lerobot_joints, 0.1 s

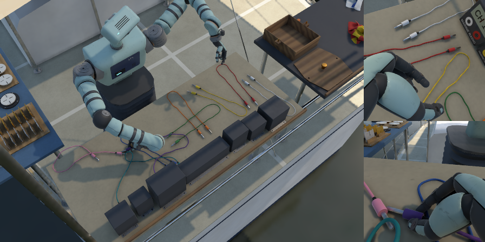R joints 101 37 -109 68 -112 143 18, 466 -228 12, -17 -65 -74, -97 25 0, 3, tips 14 26 104, 13 48 105, 6 36 56. L joints 102 130 -84 124 -91 65 -75, 438 418 220, 56 -66 -50, -18 -68 71, 18, tips 13 -18 104, 13 -61 105, 5 -36 62. Torso joints 170. Base. Camera 1360 -494 1628, -44 31 -84, 61 79 -3
{"right_j1.pos": 100.9, "right_j2.pos": 36.8, "right_j3.pos": -108.8, "right_j4.pos": 68.1, "right_j5.pos": -111.6, "right_j6.pos": 143.0, "right_j7.pos": 17.6, "right_grip.pos": 4, "right_thumb_x.pos": 13.7, "right_thumb_y.pos": 26.1, "right_thumb_z.pos": 103.7, "right_index_x.pos": 13.5, "right_index_y.pos": 47.8, "right_index_z.pos": 104.8, "right_middle_x.pos": 5.6, "right_middle_y.pos": 36.5, "right_middle_z.pos": 55.9, "left_j1.pos": 102.1, "left_j2.pos": 130.4, "left_j3.pos": -84.2, "left_j4.pos": 124.2, "left_j5.pos": -90.8, "left_j6.pos": 65.4, "left_j7.pos": -75.5, "left_grip.pos": 22, "left_thumb_x.pos": 12.8, "left_thumb_y.pos": -18.1, "left_thumb_z.pos": 104.3, "left_index_x.pos": 12.9, "left_index_y.pos": -60.9, "left_index_z.pos": 105.2, "left_middle_x.pos": 5.3, "left_middle_y.pos": -36.3, "left_middle_z.pos": 62.4, "t1.pos": 169.8, "forward.pos": 0.0, "left.pos": 0.0, "turn_left.pos": 0.0}

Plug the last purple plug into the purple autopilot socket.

{"right_j1.pos": 103.5, "right_j2.pos": 39.3, "right_j3.pos": -108.5, "right_j4.pos": 72.4, "right_j5.pos": -110.8, "right_j6.pos": 144.3, "right_j7.pos": 18.6, "right_grip.pos": 0, "right_thumb_x.pos": 13.7, "right_thumb_y.pos": 33.6, "right_thumb_z.pos": 101.8, "right_index_x.pos": 15.1, "right_index_y.pos": 39.5, "right_index_z.pos": 101.8, "right_middle_x.pos": 5.6, "right_middle_y.pos": 36.5, "right_middle_z.pos": 54.0, "left_j1.pos": 102.1, "left_j2.pos": 130.5, "left_j3.pos": -84.2, "left_j4.pos": 124.3, "left_j5.pos": -90.8, "left_j6.pos": 65.4, "left_j7.pos": -75.5, "left_grip.pos": 22, "left_thumb_x.pos": 12.8, "left_thumb_y.pos": -18.3, "left_thumb_z.pos": 104.3, "left_index_x.pos": 12.9, "left_index_y.pos": -60.7, "left_index_z.pos": 105.1, "left_middle_x.pos": 5.3, "left_middle_y.pos": -36.3, "left_middle_z.pos": 62.6, "t1.pos": 169.9, "forward.pos": 0.1, "left.pos": 0.1, "turn_left.pos": 0.0}
